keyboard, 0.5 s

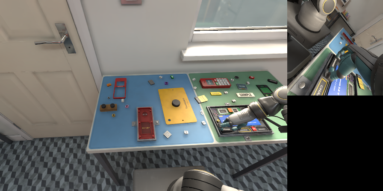R 332 511 273, -11 99 -1, -99 -11 -5, 25, tips 13 14 91, 13 65 91, 5 38 53. Base. Head -3 48. Camera 1326, 0 74 67, 100 0 0

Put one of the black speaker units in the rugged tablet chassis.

> d2 f1 s2 x15
